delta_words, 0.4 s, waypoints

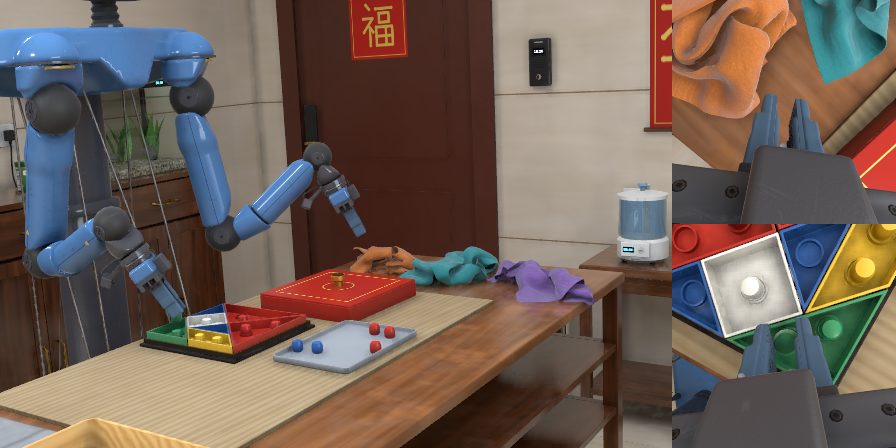R -370 489 1827, 52 85 2, 4 0 -100, 22. L 36 434 2312, 44 90 1, -2 2 -100, 13. Base. Camera 1386, -1 18 98, 100 6 0

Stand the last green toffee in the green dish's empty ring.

R left 1 down 26 near 1 close 21 L right 0 B500500500
